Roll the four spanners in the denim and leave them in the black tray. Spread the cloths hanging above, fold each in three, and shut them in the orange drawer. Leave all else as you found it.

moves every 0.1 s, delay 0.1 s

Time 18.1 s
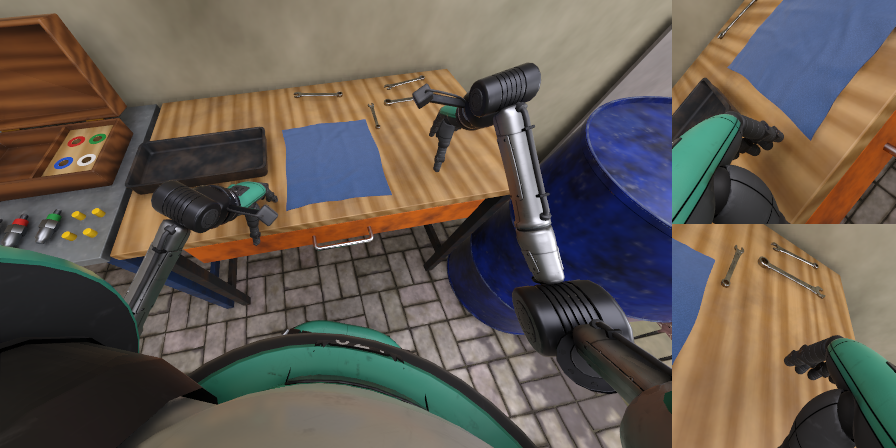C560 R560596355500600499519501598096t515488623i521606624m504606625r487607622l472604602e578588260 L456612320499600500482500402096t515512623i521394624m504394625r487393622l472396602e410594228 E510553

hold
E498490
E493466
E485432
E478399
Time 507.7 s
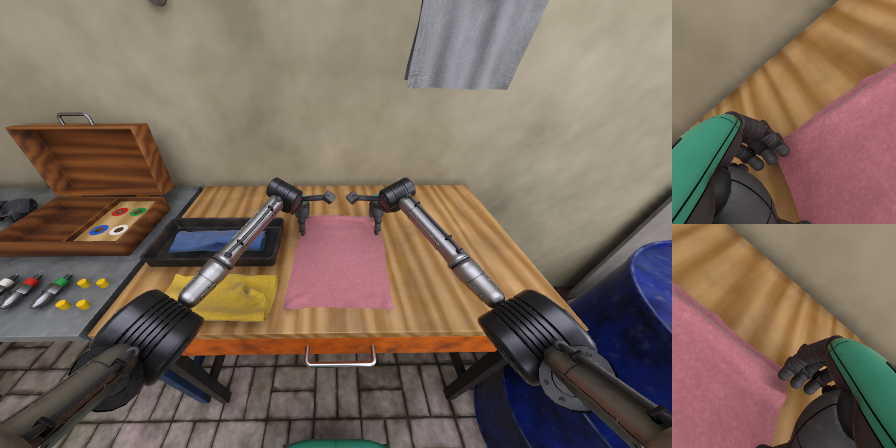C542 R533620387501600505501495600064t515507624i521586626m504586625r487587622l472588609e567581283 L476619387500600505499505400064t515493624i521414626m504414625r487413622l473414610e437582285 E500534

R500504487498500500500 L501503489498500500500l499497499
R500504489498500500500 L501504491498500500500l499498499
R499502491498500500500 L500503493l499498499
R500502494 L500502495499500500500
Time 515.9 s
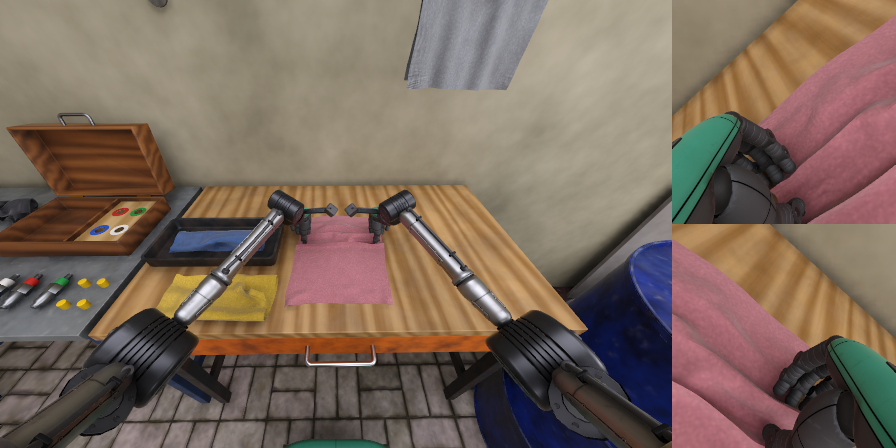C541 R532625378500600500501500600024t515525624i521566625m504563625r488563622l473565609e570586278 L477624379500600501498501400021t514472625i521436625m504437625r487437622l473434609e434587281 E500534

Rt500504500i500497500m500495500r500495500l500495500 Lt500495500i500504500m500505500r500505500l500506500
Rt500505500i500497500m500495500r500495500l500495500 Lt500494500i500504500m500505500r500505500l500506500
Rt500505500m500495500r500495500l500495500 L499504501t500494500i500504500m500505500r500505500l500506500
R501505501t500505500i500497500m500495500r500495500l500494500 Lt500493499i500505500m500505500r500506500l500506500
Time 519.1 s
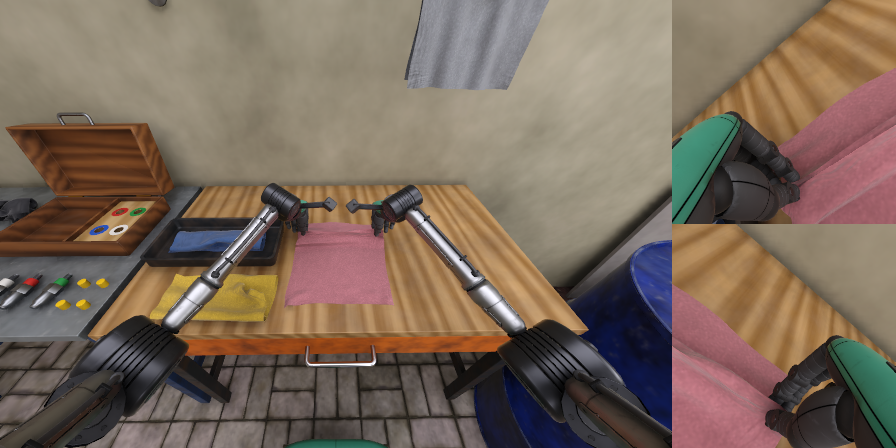C542 R533616374500600507501493600000t517538625i522551626m508549626r487547622l472549609e574588275 L476615376500600506499506400000t514459625i520446627m501450626r487453622l472451610e431588278 E500534

R501488487503500500500 L499487488503500500500
R502489488503500500500 L499489488503500500500
R502492490502500500500 L499492490
R501495492502500500500 L498495492502500500500
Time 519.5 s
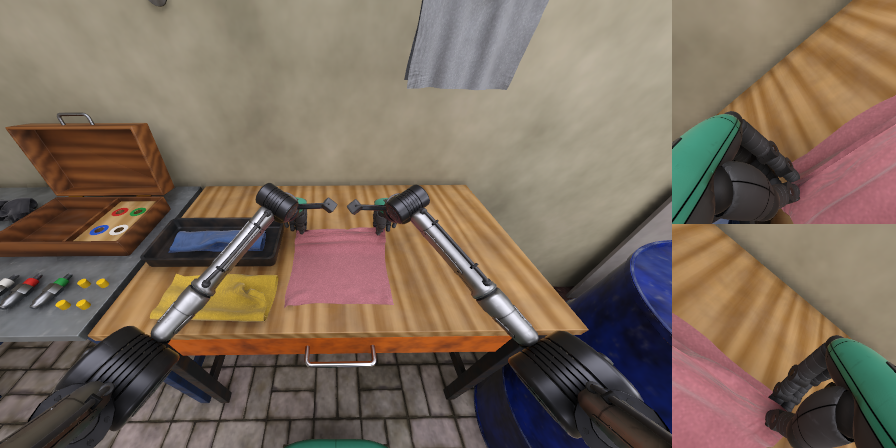C542 R533611369500599512501488599000t517538625i522551626m508549626r487547622l472549609e577590271 L476609371500599512499512401000t514459625i520446627m501450626r487453622l472451610e428590275 E500534

L498497496
R501499499
L499500500
R502500500 L499500500
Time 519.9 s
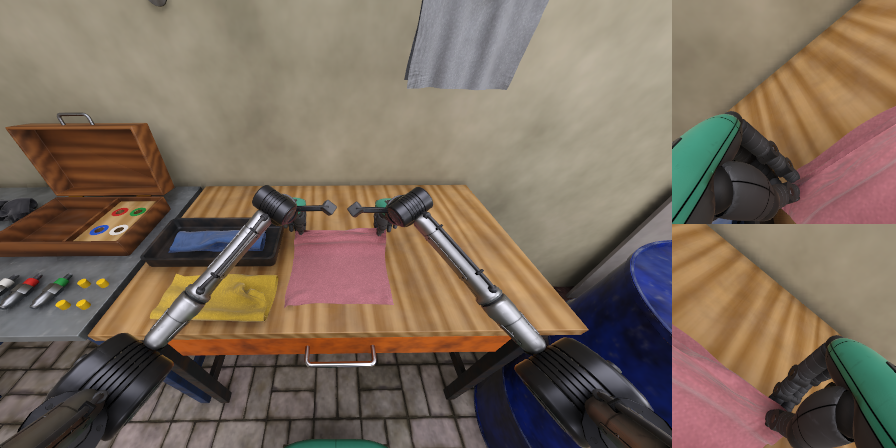C542 R533609367500599514501486599000t517538625i522551626m508549626r487547622l472549609e579591270 L476608369500599514499514401000t514459625i520446627m501450626r487453622l472451610e426591274 E500534

hold
hold
R501496498 L499497497
R501493494501500499500 L499494494501500501500
R501490491503500499500 L499491491503500500500
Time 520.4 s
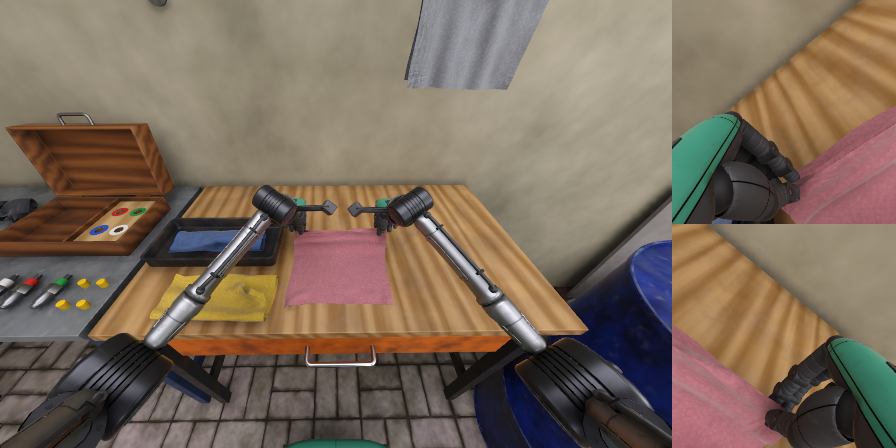C542 R533609367500599513501487599000t517538625i522551626m508549626r487547622l472549609e579591270 L476607369500599514499514401000t514459625i520446627m501450626r487453622l472451610e426591273 E500534

R501489488504500500500 L499489488503500500500
R501489486504500500500 L499488486503499500500
R500490485503500500500 L499489485504499501500
R500492484504500500500 L500492484504500501500
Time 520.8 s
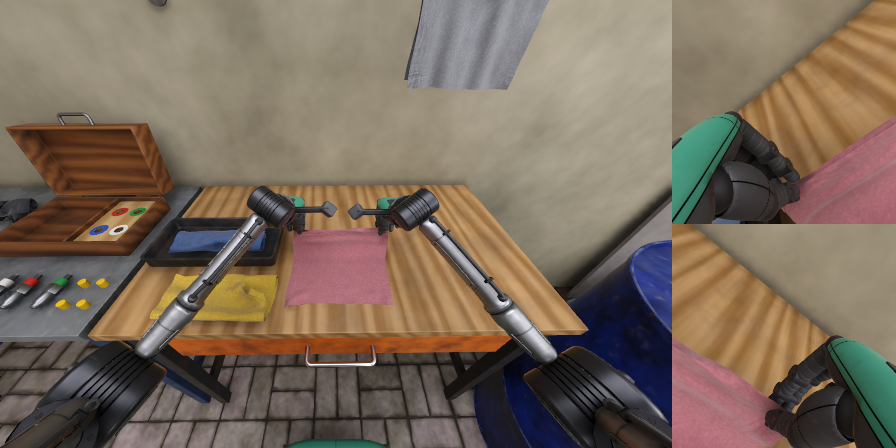C542 R533604362500598518501481598000t517538625i522551626m508549626r487547622l472549609e581592267 L476603364500598518499518402000t514459625i520446627m501450626r487453622l472451610e424592271 E500534

R500493484504500500500 L500493484504500500500
R500495484504500499500 L499496484504500500500
R500497485504500499500 L499498484504500500500
R500501484504500500500 L500500484504500500500
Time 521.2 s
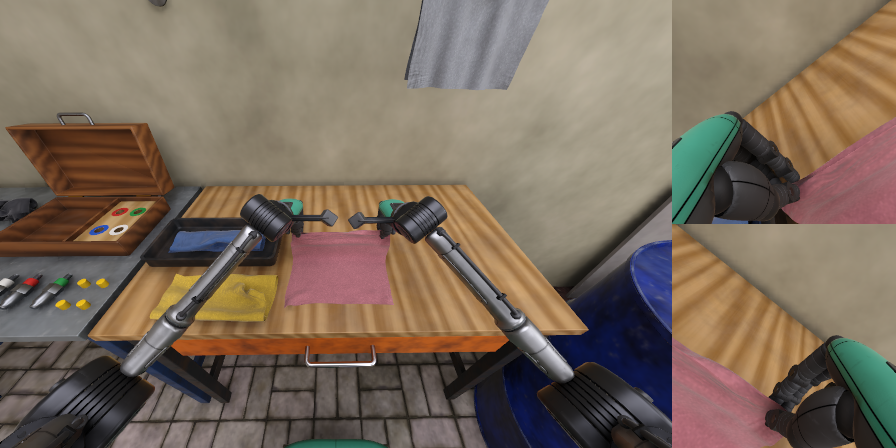C542 R532601356501597524501476597000t517538625i522551626m508549626r487547622l472549609e584594262 L476600358500597524499524403000t514459625i520446627m501450626r487453622l472451610e421595266 E500534

R500503484505500500500e511503485 L500502484505500500500e489504486
R500505484505500500500 L500505484505500500500
R500507484505500500500 L499507484505500500500
R500510484504500500500 L499509484504500500500
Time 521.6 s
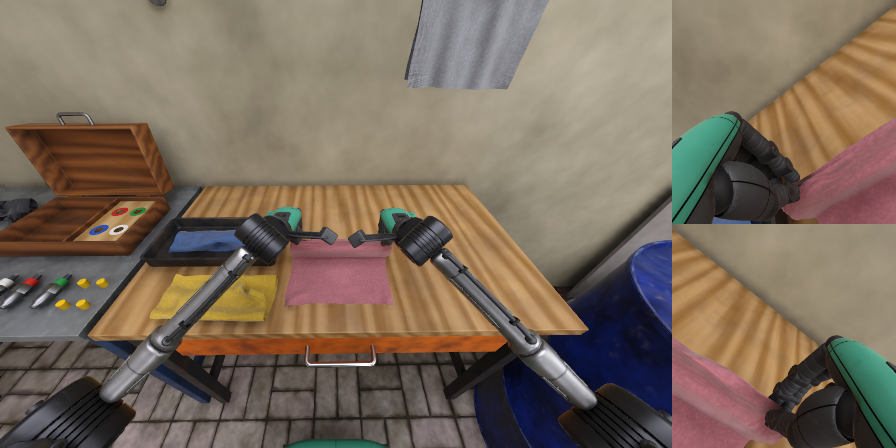C542 R532602350501595531501469595000t517538625i522551626m508549626r487547622l472549609e588595256 L476601351500595531499531405000t514459625i520446627m501450626r487453622l472451610e417596260 E500534

R499512484504500500500 L499511484504500500500
R500513485504500500500 L500512485504500500500
R500513487504500500500 L500513487504500500500
R500511489503500500500 L500511489503500500500
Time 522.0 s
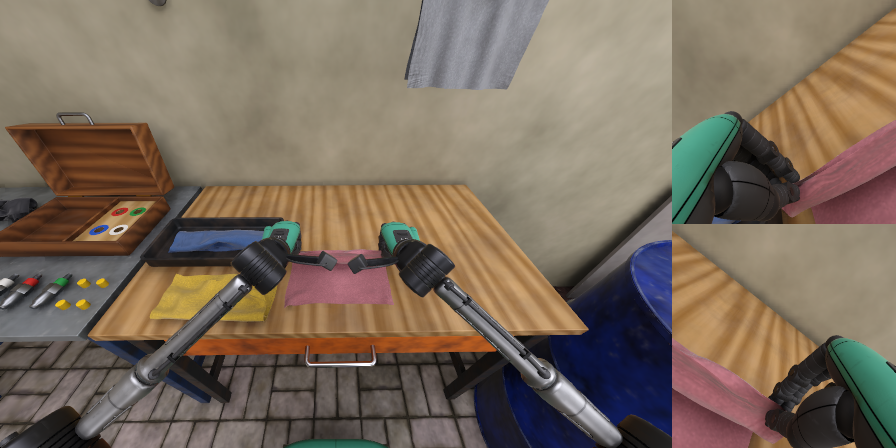C542 R532607343501593537501463593000t517538625i522551626m508549626r487547622l472549609e591597248 L476605345500593537499537407000t514459625i520446627m501450626r487453622l472451610e413599252 E500534

R500509492503500500500 L499509492503500501500
R500505495 L499505496
hold
L500500500
